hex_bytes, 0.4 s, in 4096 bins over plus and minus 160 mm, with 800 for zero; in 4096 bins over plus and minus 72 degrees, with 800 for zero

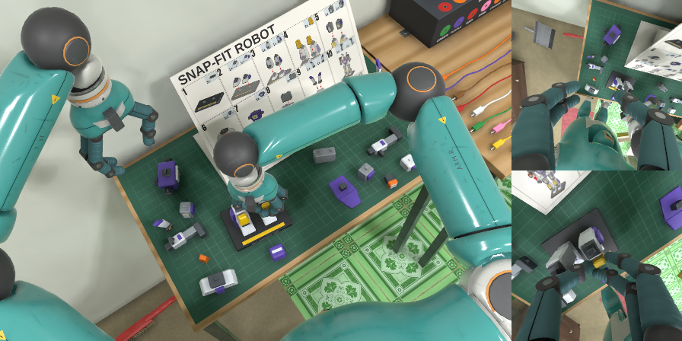R -81 813 349, 8 100 3, 100 -8 -4, 5, tips 0 -12 143, 12 19 147, -12 0 141. L -269 567 353, -1 100 -3, 73 3 68, 49, tips 0 34 145, 12 -32 147, -12 -32 147. Base. Camera 898, -11 88 47, 99 12 0

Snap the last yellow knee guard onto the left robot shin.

7D18A36B8800800800B7B80074481B80085F80980090D84474494F7EE7FB8048009CC800800800800800800800800800800800800
